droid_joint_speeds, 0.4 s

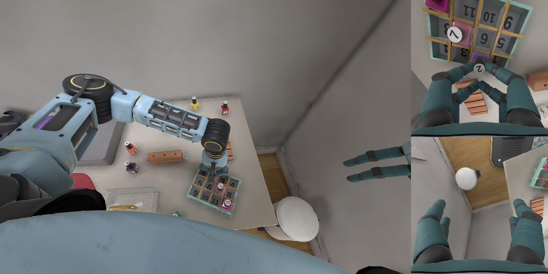R joints 135 96 -118 135 -81 106 131, 316 -366 293, 0 0 -100, 0 100 0, 112, tips 19 -66 131, 19 66 131, -19 66 131, -19 -66 131. L joints 75 27 -104 114 69 -76 6, 336 17 78, 0 -1 -100, -7 100 -1, 13, tips 19 14 130, 19 -15 130, -19 -5 127, -19 4 127. Torso joints 777. Base. Camera 118 -12 645, 51 14 -85, 23 -97 -2

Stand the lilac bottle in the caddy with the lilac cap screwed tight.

[0.00, 0.00, 0.00, 0.00, 0.00, 0.00, 0.01, 0.00, 0.000, 0.000, 0.000, 0.000, 0.000, 0.000, 0.000, 0.000, 0.000, 0.000, 0.000, 0.000, 0.13, -0.12, -0.12, -0.03, 0.08, 0.10, -1.17, 1.00, 0.000, 0.000, 0.000, 0.000, 0.000, 0.000, 0.000, 0.000, 0.000, 0.000, 0.000, 0.000, 0.000, 0.000, 0.000, 0.000]
